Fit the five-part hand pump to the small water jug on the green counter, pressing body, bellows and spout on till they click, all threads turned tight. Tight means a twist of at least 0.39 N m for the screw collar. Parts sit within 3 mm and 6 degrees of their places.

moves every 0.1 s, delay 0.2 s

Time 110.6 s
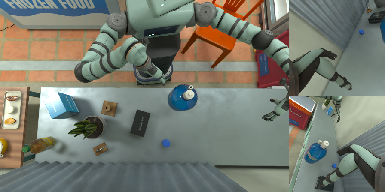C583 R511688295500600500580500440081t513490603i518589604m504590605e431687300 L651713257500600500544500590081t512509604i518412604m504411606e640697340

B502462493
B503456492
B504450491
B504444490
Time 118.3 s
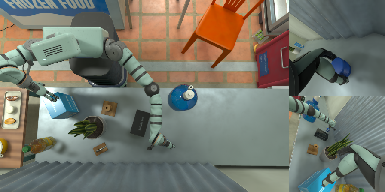C583 R380712281500600500570500429081t513490603i518589604m504590605e296698301 L534797204500600500412500547058t513496605i518427605m504422605e509751291

Lt500496500i500505500m500505500
Lt500501500i500500499m500505500
Li500499500m500505500
Lm500505500
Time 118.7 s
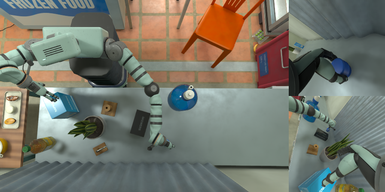C583 R380712281500600501570500429081t513490603i518589604m504590605e296698301 L534797203500600500412500547050t513492605i518432605m504429606e509751290

Lm500505500
Lt501490499i500506499m500503499
Lt501476497i500515498m500506498
Lt502465492i499521496m500510497
Lt502466492i499521496m500511497
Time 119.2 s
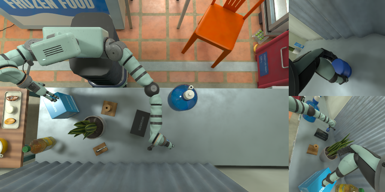C583 R380712281500600501570500429081t513490603i518589604m504590605e296698301 L534797203500600500412500547048t513493605i518432605m504434606e509751290

L499494502t503465490i499523494m500514496
L500485503500501500500
L500473504500502500500
L500460506500504500500
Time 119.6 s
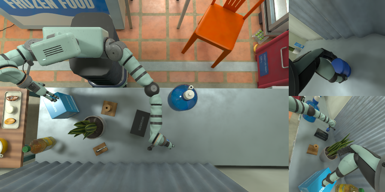C583 R380712281500600501570500429081t513490603i518589604m504590605e296698301 L534797203500600500412500547044t512490604i518434605m503434605e509751290

L501451510500506500500t502471493i499520496m501512497e511479508
L503448515500507500500t502476495i499517497m501511498
L506448520500508500500t502472494i499519496m501512497
L507449524500508500500t502468492i499521495m501513497
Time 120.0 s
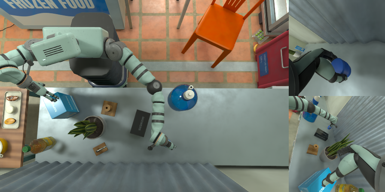C583 R380712281500600501570500429081t513490603i518589604m504590605e296698301 L535781206500600500415500552044t512490604i518434605m503434605e514744294

L508451527500507500500t503465490i499523494m501514496
L508453529501507501500
L509454531501507501500
L510455533500508500500
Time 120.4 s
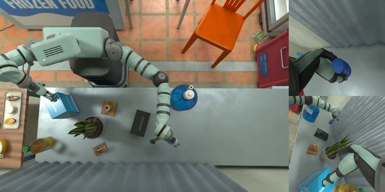C583 R380712281500600501570500429081t513490603i518589604m504590605e296698301 L538760215501600499421501562044t513490604i517434605m503434605e522735303

L510457536500508500500
L511459538500507501500
L512460538500507501500
L512462539501507500500
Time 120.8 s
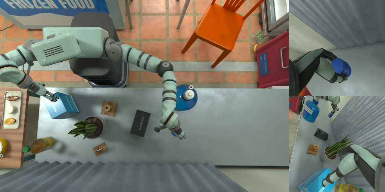C583 R380712281500600501570500429081t513490603i518589604m504590605e296698301 L543741230501600500429501571044t513490604i517434605m503434605e527726316

L512464541501507500500
L513465542500508500500
L513467543500508500500
L513470545500507500500
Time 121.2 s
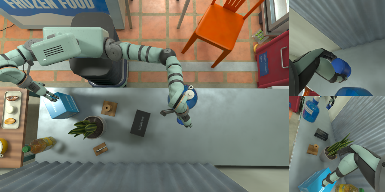C583 R380712281500600501570500429081t513490603i518589604m504590605e296698301 L548724246500600500437500578044t513490604i517434605m503434605e529716330

L514474546500507500500
L514481546500507500500e495489531
L511490540501506500500
L507502527501504500500
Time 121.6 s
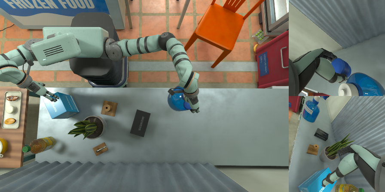C583 R380712281500600501570500429081t513490603i518589604m504590605e296698301 L555712266500600500447501585044t513490604i517434605m503434605e527707347

L503508514
L501504506500501500500t501468492i500521495m500512497
Lt501474495i500517497m500510498
Lt501475495i500516497
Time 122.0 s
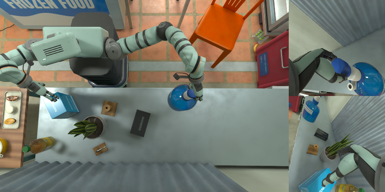C583 R380712281500600501570500429081t513490603i518589604m504590605e296699301 L559712278500600500453500588044t513490604i517434605m503434605e525705358

hold
L499500501500500501500
L499504500500500502500
L499508499
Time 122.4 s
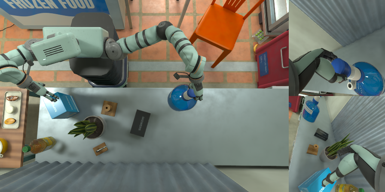C583 R380712281500600501570500429081t513490603i518589604m504590605e296698301 L559712278500600500453500588044t512491604i518434605m503434605e525705358

L499509500499500501500
L499509501
L499507501
L498506501
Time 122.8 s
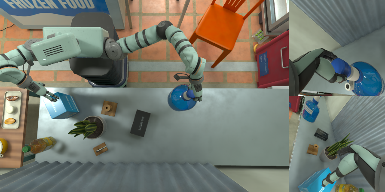C583 R380712281500600501570500429081t513490603i518589604m504590605e296698301 L559716278498600499453500588044t512491604i518434605m503434605e525706360

L499507501t502473494i499518496m501511497
L499510501t503470493i499520496m501512497
L500512501t504467492i499522495m501513497
L500513500t504466491i499523495m501514497
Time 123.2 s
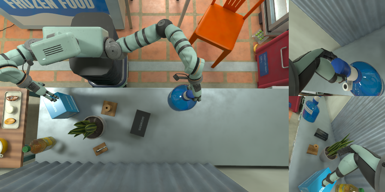C583 R379712281500600500570500429081t513490603i518589604m504590605e296698301 L559718278498600498453501588044t512490604i518434605m503433605e525706361

L500513500
hold
hold
L501505500
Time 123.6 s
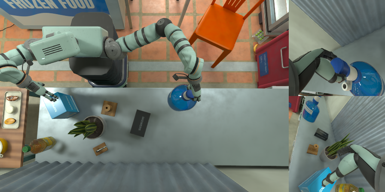C583 R379712281500600500570500429081t513490603i518589604m504590605e296699301 L558719278498600498453501588044t511489604i518433605m503432605e525706362

L501499500
L500497500
L500495501
hold
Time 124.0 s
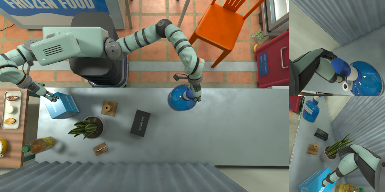C583 R380712281500600501570500429081t513490603i518589604m504590605e296699301 L559718278498600499453500588044t511490604i519434605m504433605e525706361

hold
L498497501t502473495i499517497m500509498
L498498501500501500500t501491499i499506499m500503499
Lt500501500i500499500m500499500
Lt500501500i500499500
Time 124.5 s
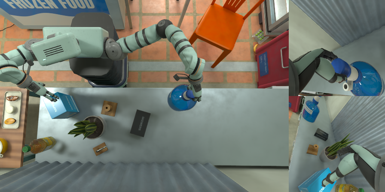C583 R380712281500600500570500429081t513490603i518589604m504590605e296698301 L559718278498600499454500589044t512491604i519434605m504434605e525706361

Lt500501500i500499500m500499500
Lt500502500i500498500m500498500
Lt500505500i500495500m500494500
L499497501t501509500i500490500m500489500
L499490501t501509500i499489500m500489500
L499482501t501505500m500493500
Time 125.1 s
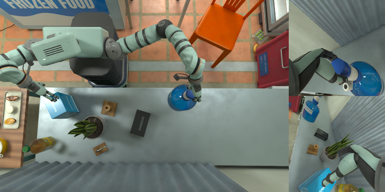C583 R380712281500600500570500429081t513490603i518589604m504590605e296698301 L559718278497600499454500589055t512496605i519429606m503428606e525706361

L499480501
L499482501t500499500
L499488501
hold
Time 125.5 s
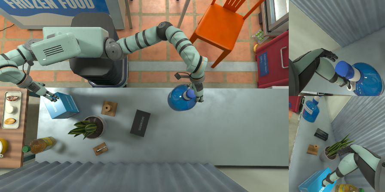C583 R380712281500600500570500429081t513490603i518589604m504590605e296698301 L559712278497600499454499589071t513503605i518420606m503419606e525705358

hold
hold
L490499496500500501500t500495500i500505500m500505500
L480500490501500502500t500489500i500510500m500511500e503502491
L471504483502499503500t500489500i500511500m500511500
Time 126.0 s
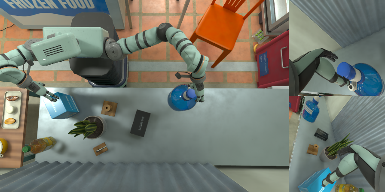C583 R380712281500600500570500429081t513490603i518589604m504590605e296698301 L559710278497600499454499589070t513502605i518419606m503419606e525705356

L463509477502499504500t500489500i500511500m500512500
L458513475502499505500t500494500m500507500
L457515474502499506500t500492499i500505499m500503499
L457516474502499507500t500501500i500502500m500503500
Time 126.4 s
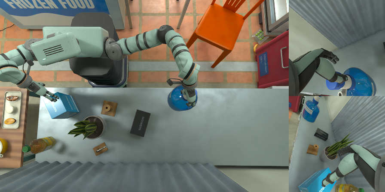C583 R380712281500600500570500429081t513490603i518589604m504590605e296698301 L549711272494600501453496588050t513492605i518430606m503430606e526705352

L458516474501499507500t500497500i500503500m500503500
L458517474501499506500t500492499i500506499m500504499
L458517474502499506500t502478495i500515497m500507498
L458517474502499506500t500499500i500501500m500501500e502528455
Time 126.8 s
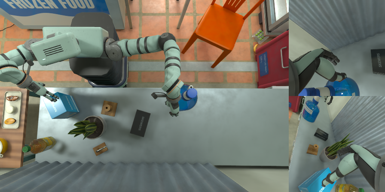C583 R380712281500600500570500429081t513490603i518589604m504590605e296698301 L528720258484599505452488587038t513486604i518436605m503436605e528708342

L458518474502499506500i500496501e497523458
L457518475502499506500t499510502
L458518476502499506500
L458519476501499506500
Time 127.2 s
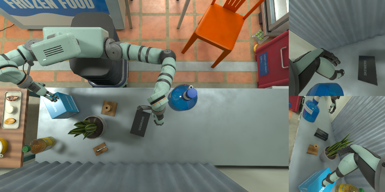C583 R380712281500600501570500429081t513490603i518589604m504590605e296698301 L511727248476597508452482586021t513475603i518444604m503440605e529719324

L458520475501499505500i500499500
L459520475502499505500
L459520475502499506500
L459520475502499506500
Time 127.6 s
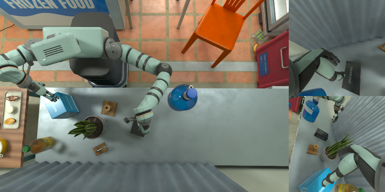C583 R380712281500600500570500429081t513490603i518589604m504590605e296698301 L490738235467594511453474584031t513483604i518439605m503439605e524726309

L459521475501499506500
L460522476501499506500e474521470
L460522476501499506500
L461523476502499506500
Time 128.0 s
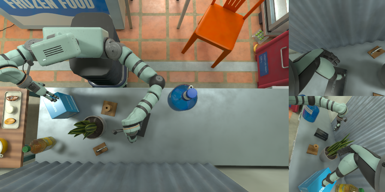C583 R380712281500600500570500429081t513490603i518589604m504590605e296698301 L472747223459590514454467582032t513483604i518438605m503439605e515732295

L461524476502499506500
L461524476501498505500
L462525476501498505500
L462526476501499506500
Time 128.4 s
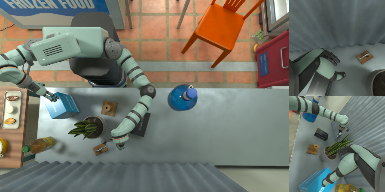C583 R380712281500600500570500429081t513490603i518589604m504590605e296698301 L453758212451585517457459580032t513483604i518438605m503439605e502740283

L463526477501499506500
L465526478501498506500
L469524481501498505500
L477519486500499504500
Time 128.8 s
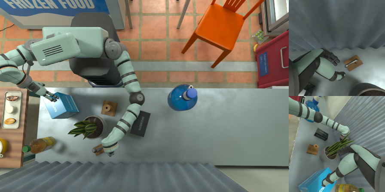C583 R380712281500600500570500429081t513490603i518589604m504590605e296698301 L438769202444581518459454579032t513483604i518438605m503439605e485745275

L486512491
L495505496500499501500
hold
hold
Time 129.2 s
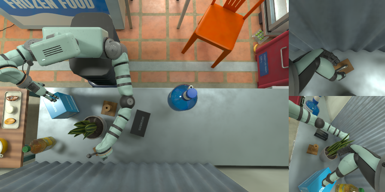C583 R379712281500600501570500429081t513490603i518589604m504590605e296698301 L425779194439577519461450577032t513483604i518438605m503439605e472748272

L501498502499500500500
hold
L501502502t500495500i500505500m500505500
L501508501
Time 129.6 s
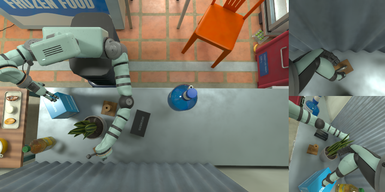C583 R379712281500600500570500429081t513490603i518589604m504590605e295698301 L424779193438576519460449577032t513483604i518438605m503439605e472748271

L500513501m500505500
L499515502t500496500i500505500m500505500
L497514504t500496500m500505500
L495511504i500505500m500505500
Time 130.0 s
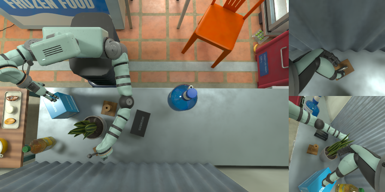C583 R379712281500600501570500429081t513490603i518589604m504590605e295698301 L424783193438577519460450577023t513478604i518443605m503443605e472750272

L496506503t500496500i500505500m500505500
L498501502t500496500i500505500m500505500
L500499502t500496500i500505500m500505500
Lt500496500i500505500m500505500
